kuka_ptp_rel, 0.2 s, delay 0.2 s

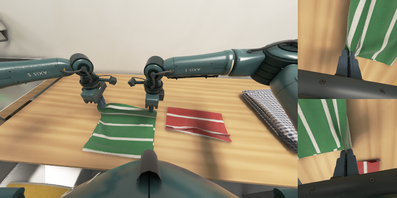R joints 101 18 -102 100 -84 77 -6, 431 -10 921, 5 4 -100, 100 -7 5, 3. L joints 101 51 -104 107 -85 81 -40, 455 221 919, 3 -4 -100, -100 8 -3, 3. Torso joints 350. Base. Head 0 43. Camera 115 0 1283, 73 0 -69, 0 -100 0

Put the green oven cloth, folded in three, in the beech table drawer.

R: PTP_REL {A1 -0.10, A2 -0.24, A3 -0.03, A4 -0.42, A5 0.05, A6 0.04, A7 -0.18}
R: GRIP(4.0)
L: PTP_REL {A1 -0.13, A2 -0.01, A3 -0.03, A4 -0.29, A5 0.04, A6 -0.08, A7 -0.28}
L: GRIP(4.1)
SET_base({forward -35.3, left 2.7, turn_left 0.00})
